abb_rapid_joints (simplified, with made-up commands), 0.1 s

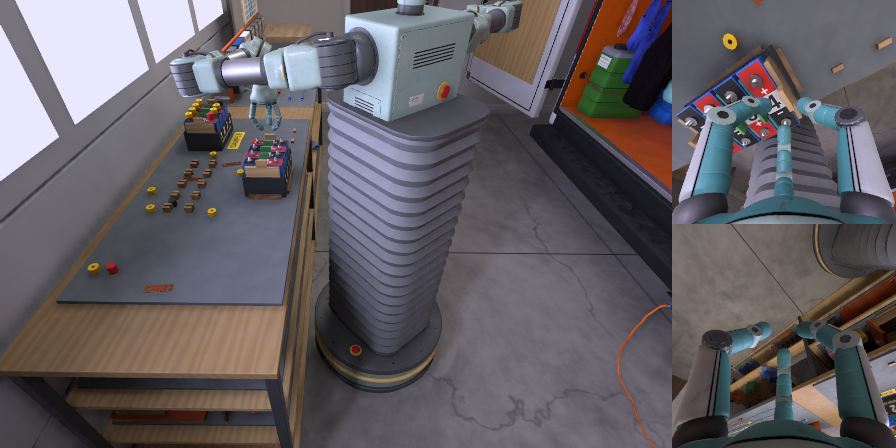R joints 112 86 -117 127 -124 102 118, 329 -422 232, 0 0 -100, 33 94 0, 34, tips 0 -25 146, 22 12 147, -22 12 147. L joints 79 43 -87 113 -134 106 -2, 453 182 189, 2 -3 -100, 77 -63 3, 34, tips 0 25 147, 21 -12 147, -22 -12 147. Torso joints 466. Base. Camera -625 749 729, 60 -49 -64, -63 -78 1
T_ROB_R: MoveAbsJ [111.7,85.7,-117.4,126.7,-123.8,101.6,118.4], v10, fine, tool0;
T_ROB_R: g_MoveTo 34.1;
T_ROB_R: Set_thumb [0.0,-25.2,146.4];
T_ROB_R: Set_index [21.8,12.5,146.8];
T_ROB_R: Set_middle [-21.5,12.4,146.9];
T_ROB_L: MoveAbsJ [78.6,42.5,-86.8,113.3,-133.6,105.7,-2.2], v10, fine, tool0;
T_ROB_L: g_MoveTo 33.9;
T_ROB_L: Set_thumb [0.0,25.4,147.0];
T_ROB_L: Set_index [21.2,-12.1,146.6];
T_ROB_L: Set_middle [-21.9,-12.2,147.0];
Set_torso [465.5];
Set_base [0.0,0.0,0.0];

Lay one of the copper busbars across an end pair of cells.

T_ROB_R: g_MoveTo 34.6;
T_ROB_R: Set_thumb [0.0,-24.9,146.4];
T_ROB_R: Set_index [22.2,13.1,146.8];
T_ROB_R: Set_middle [-22.2,12.9,147.0];
T_ROB_L: MoveAbsJ [80.2,42.6,-86.5,113.6,-132.6,107.0,-2.7], v100, fine, tool0;
T_ROB_L: g_MoveTo 33.6;
T_ROB_L: Set_index [21.6,-12.2,146.7];
T_ROB_L: Set_middle [-21.8,-12.1,147.0];
Set_base [0.0,-0.2,0.0];
